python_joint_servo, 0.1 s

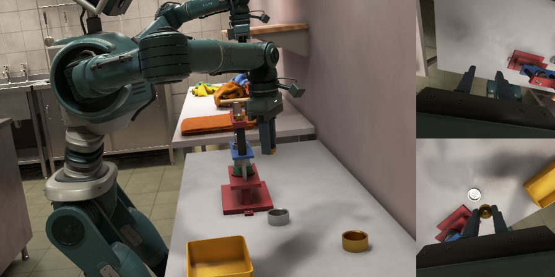R joints 103 54 -105 109 -84 84 -100, 436 -238 209, 0 0 -100, -44 -90 0, 26. L joints 134 54 -117 100 -65 96 -140, 436 292 366, 0 0 -100, 0 -100 0, 42. Torso joints 393. Base. Camera 320 -1335 496, -2 97 -22, 99 -1 -11
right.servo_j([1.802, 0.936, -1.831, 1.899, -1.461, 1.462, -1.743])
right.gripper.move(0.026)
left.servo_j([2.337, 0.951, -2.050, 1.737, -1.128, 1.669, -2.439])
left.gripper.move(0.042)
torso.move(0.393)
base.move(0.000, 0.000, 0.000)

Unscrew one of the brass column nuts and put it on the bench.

right.servo_j([1.705, 0.971, -1.865, 1.876, -1.550, 1.377, -1.956])
right.gripper.move(0.000)
